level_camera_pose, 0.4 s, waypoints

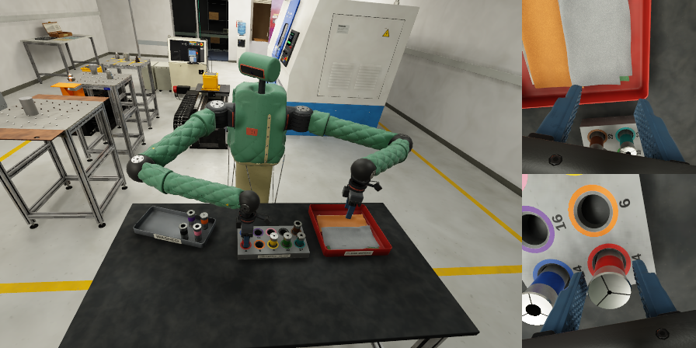R -4 824 722, 0 100 0, 5 0 -100, 48. L 422 691 786, 0 100 0, -22 0 -98, 56. Base. Camera 1747, 4 56 83, 100 -7 0
R499706430500600500505500400048 L606673446500600500478500402056 B500500500

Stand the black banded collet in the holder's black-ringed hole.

R498696430 L606673446500600499478500402056
